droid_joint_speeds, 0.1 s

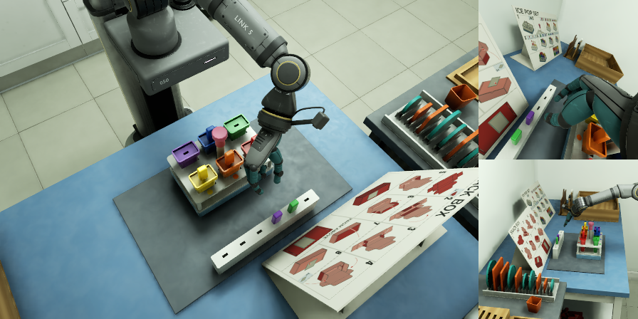R joints 0 43 12 67 -56 63 130, 657 -40 185, 45 1 -89, 1 -100 0, 17, tips 13 19 104, 13 59 105, 5 37 62. Torso joints 546. Base. Camera 858 -258 785, -40 29 -87, 56 83 2

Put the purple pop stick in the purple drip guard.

[-0.08, 0.50, -0.06, -0.52, -0.01, -0.02, -0.03, 0.79, 0.000, 0.000, 0.000, 0.000, 0.000, 0.000, 0.000, 0.000, 0.000, 0.000, 0.000, 0.000, 0.00]
